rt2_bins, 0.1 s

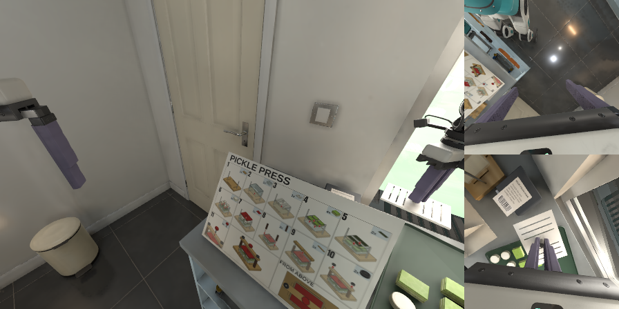R 516 -522 181, 0 0 -100, 22 -98 0, 11. L 359 356 335, 0 0 -100, -29 96 0, 128. Base. Camera 160 3 521, 86 3 -51, 3 -100 0

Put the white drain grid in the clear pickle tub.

0 128 128 128 128 128 128 237 128 128 128 128 128 128 0 128 128 140
